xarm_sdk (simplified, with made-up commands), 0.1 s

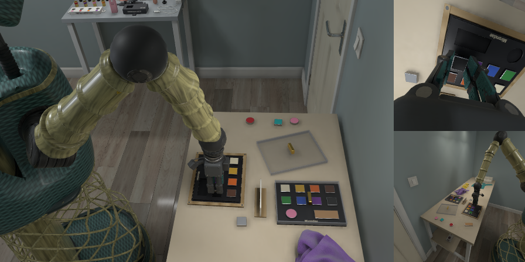R 506 -401 51, 0 1 -100, 58 81 1, 31. Base. Camera 132 -1164 1136, 29 66 -69, 88 -47 -9
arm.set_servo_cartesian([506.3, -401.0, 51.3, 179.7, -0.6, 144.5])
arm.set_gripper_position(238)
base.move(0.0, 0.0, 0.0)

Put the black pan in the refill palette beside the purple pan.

arm.set_servo_cartesian([504.1, -409.5, 47.7, 180.1, -0.2, 144.1])
arm.set_gripper_position(202)
